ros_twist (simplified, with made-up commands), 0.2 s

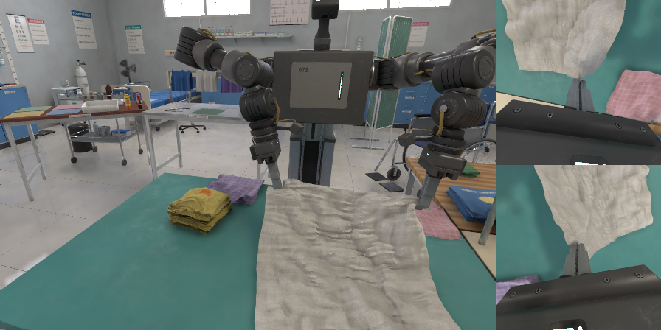R 585 -107 961, 12 27 -96, 99 -1 12, 2. L 610 236 961, 10 -13 -99, -99 12 -11, 2. Base. Camera 1242 -55 1277, -91 -18 -37, -19 98 0

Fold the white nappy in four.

right_twist: {linear: {x: -0.020, y: -0.050, z: 0.146}, angular: {x: 0.17, y: -0.02, z: -0.11}}
right_gripper: {position: 0.000}
left_twist: {linear: {x: -0.020, y: -0.037, z: 0.146}, angular: {x: -0.29, y: 0.00, z: 0.02}}
left_gripper: {position: 0.000}
cmd_vel: {linear: {x: 0.000, y: 0.000}, angular: {z: 0.00}}
